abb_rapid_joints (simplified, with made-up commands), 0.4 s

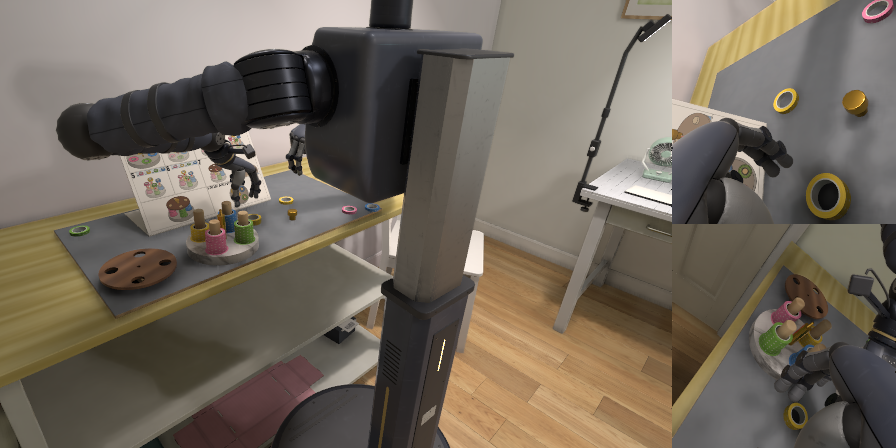R joints 65 48 -75 128 85 -61 -17, 355 -59 187, 0 0 -100, -4 100 0, 59, tips 15 10 125, 24 83 126, 6 84 125, -10 40 66, -21 39 59. L joints 70 44 -94 108 69 -40 2, 471 73 86, 0 0 -100, -42 91 0, 58, tips 15 -10 124, 24 -84 125, 7 -84 125, -10 -40 66, -21 -39 59. Torso joints 764. Base. Camera -491 569 550, 67 -59 -45, -64 -77 4
T_ROB_R: MoveAbsJ [64.8,48.3,-74.8,128.3,84.8,-61.2,-17.3], v10, fine, tool0;
T_ROB_R: g_MoveTo 58.5;
T_ROB_R: Set_thumb [14.8,9.8,124.7];
T_ROB_R: Set_index [24.1,83.1,125.6];
T_ROB_R: Set_middle [6.5,83.6,125.4];
T_ROB_R: Set_ring [-10.1,40.5,66.2];
T_ROB_R: Set_little [-21.1,39.1,59.2];
T_ROB_L: MoveAbsJ [69.7,44.5,-94.2,108.2,69.0,-40.5,2.0], v10, fine, tool0;
T_ROB_L: g_MoveTo 58.4;
T_ROB_L: Set_thumb [15.0,-10.3,124.1];
T_ROB_L: Set_index [23.8,-83.9,125.4];
T_ROB_L: Set_middle [6.5,-83.7,125.3];
T_ROB_L: Set_ring [-9.7,-39.9,65.9];
T_ROB_L: Set_little [-21.2,-39.0,59.2];
Set_torso [764.0];
Set_base [0.0,0.0,0.0];

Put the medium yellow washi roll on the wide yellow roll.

T_ROB_R: MoveAbsJ [60.8,66.6,-70.1,127.7,99.6,-61.7,-40.5], v300, fine, tool0;
T_ROB_R: g_MoveTo 58.8;
T_ROB_R: Set_thumb [14.8,9.6,124.7];
T_ROB_R: Set_index [24.1,83.3,125.6];
T_ROB_R: Set_middle [6.4,83.7,125.4];
T_ROB_R: Set_ring [-10.2,40.3,66.0];
T_ROB_R: Set_little [-20.8,39.3,58.9];
T_ROB_L: MoveAbsJ [66.6,41.7,-94.7,107.0,63.2,-39.4,5.8], v80, fine, tool0;
T_ROB_L: g_MoveTo 58.7;
T_ROB_L: Set_thumb [15.0,-10.2,124.1];
T_ROB_L: Set_index [23.8,-84.0,125.4];
T_ROB_L: Set_middle [6.5,-83.9,125.3];
T_ROB_L: Set_ring [-9.8,-39.9,65.6];
T_ROB_L: Set_little [-21.0,-39.0,59.2];
Set_base [-0.1,0.0,0.0];
